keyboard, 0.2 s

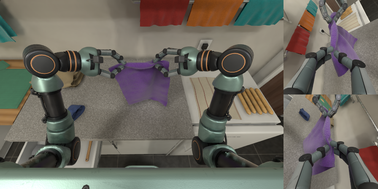R 63 330 363, -75 47 47, 0 -71 70, 3, tips 0 -11 146, 12 6 147, -12 12 147. L -80 329 362, 74 47 48, 0 71 -70, 1, tips 0 16 145, 12 0 147, -12 -5 146. Base. Head 0 56. Camera 829, 0 83 56, 100 0 0

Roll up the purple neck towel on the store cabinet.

R> r7 s1 q1 x3 L> r7 s1 e1 x1
